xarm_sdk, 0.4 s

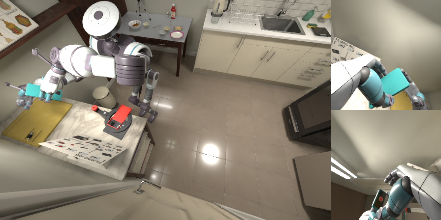R 712 -104 1287, -47 69 55, 73 65 -19, 91, tips 21 2 153, 34 113 155, 9 113 155. L 650 -32 1288, 44 -67 -60, -72 -66 21, 67, tips 20 -13 153, 29 -100 154, 6 -100 155. Base. Camera 609 817 1826, -40 -30 -87, -56 83 -3
right.set_servo_cartesian([711.9, -103.6, 1287.3, -19.4, -54.3, -32.4])
right.set_gripper_position(647)
right.move_thumb(21.3, 2.1, 153.3)
right.move_index(34.0, 113.0, 155.0)
right.move_middle(8.8, 113.3, 154.7)
left.set_servo_cartesian([650.2, -31.7, 1288.1, 160.9, -50.7, -32.7])
left.set_gripper_position(479)
left.move_thumb(20.4, -12.6, 153.3)
left.move_index(29.4, -99.8, 154.3)
left.move_middle(5.6, -100.2, 154.5)
base.move(0.0, 0.0, 0.0)

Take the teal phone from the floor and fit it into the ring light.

right.set_servo_cartesian([711.6, -103.8, 1287.2, -19.5, -54.4, -32.5])
right.move_thumb(21.3, 2.2, 153.3)
right.move_index(34.0, 113.2, 155.0)
right.move_middle(8.8, 113.4, 154.7)
left.set_servo_cartesian([648.6, -34.1, 1284.5, 160.3, -50.7, -32.2])
left.set_gripper_position(370)
left.move_thumb(22.2, -37.5, 150.3)
left.move_index(29.9, -85.3, 152.7)
left.move_middle(6.0, -92.2, 153.5)
base.move(-0.1, 0.1, 0.0)
